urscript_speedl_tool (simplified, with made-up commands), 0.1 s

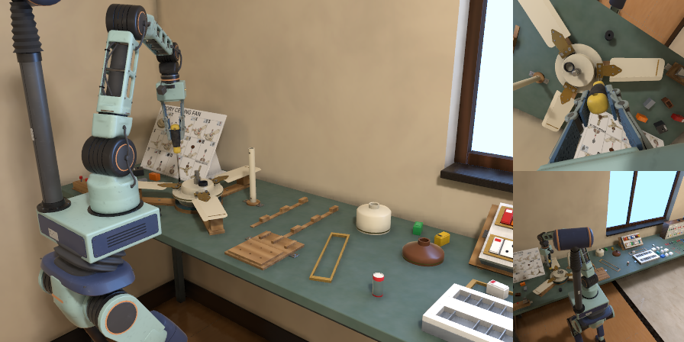R -299 430 1744, 2 100 -2, -100 2 -3, 31. Base. Camera 689, -1 31 95, 100 3 0

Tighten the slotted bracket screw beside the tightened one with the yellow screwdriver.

speedl(in_tool([0.002, 0.005, -0.006, 0.03, -0.04, -1.86]), a=5)
rq_move(215)
set_base([0.000, 0.000, 0.00])
